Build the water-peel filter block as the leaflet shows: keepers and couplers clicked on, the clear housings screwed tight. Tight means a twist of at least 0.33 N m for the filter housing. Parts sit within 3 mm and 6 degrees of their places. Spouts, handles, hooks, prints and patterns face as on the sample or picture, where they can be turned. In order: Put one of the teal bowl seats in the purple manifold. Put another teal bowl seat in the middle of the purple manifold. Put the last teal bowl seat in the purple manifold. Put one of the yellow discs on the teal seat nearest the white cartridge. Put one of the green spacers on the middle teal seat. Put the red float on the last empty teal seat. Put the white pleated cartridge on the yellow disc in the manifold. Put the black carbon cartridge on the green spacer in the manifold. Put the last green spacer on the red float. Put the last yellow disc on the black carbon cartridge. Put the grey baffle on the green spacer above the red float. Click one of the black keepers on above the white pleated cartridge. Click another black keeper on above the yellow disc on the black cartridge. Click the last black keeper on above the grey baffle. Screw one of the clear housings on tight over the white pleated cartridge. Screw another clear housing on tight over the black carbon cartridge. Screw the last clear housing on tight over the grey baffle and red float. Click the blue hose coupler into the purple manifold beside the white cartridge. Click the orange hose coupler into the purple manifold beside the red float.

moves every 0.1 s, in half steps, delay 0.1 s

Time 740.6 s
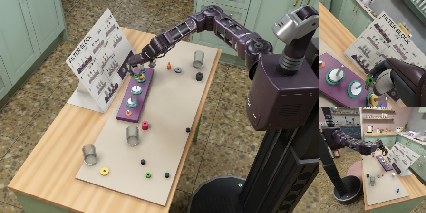C548 R483763530500600500404500527012t513526604i520551606m505551605r491536549l482534544e559710557

R497504497
hold
hold
hold
R499504498
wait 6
R499510498
R499518498
R498522500
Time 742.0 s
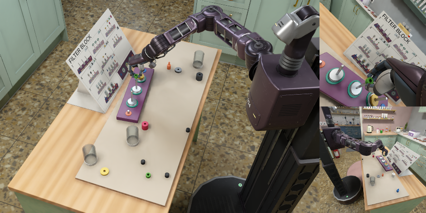C548 R483764530500600500404500526012t513526604i520551606m505551605r491536549l482534544e559710557

R499522498
R497528497
R497536497
R497544497e522496511
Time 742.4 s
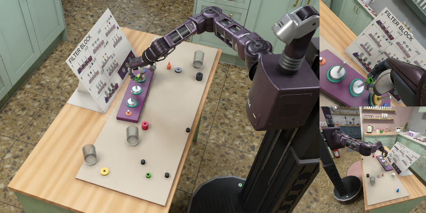C548 R483768530500600500404500526012t513526604i520551606m505551605r491536549l482534544e558711557

R499548498
R499546498
R499540498
R497530497
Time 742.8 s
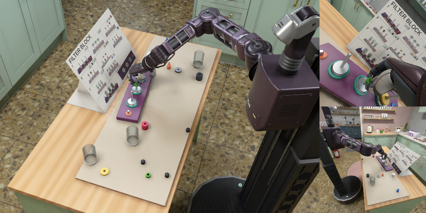C548 R483778530500600500404500527012t513526604i520551606m505551605r491536549l482534544e557713556

R497518497
R499510498
hold
hold
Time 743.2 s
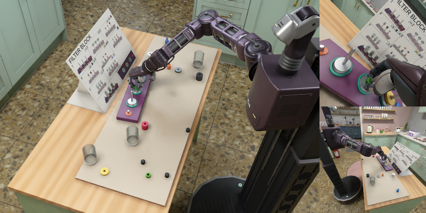C548 R483781530500600500404500526012t513526604i520551606m505551605r491536549l482534544e556714555

R497504497
Rt501505499i499497499
R497502497t500502500i500499500m500499500
R497498497t500499500i500501500m500501500
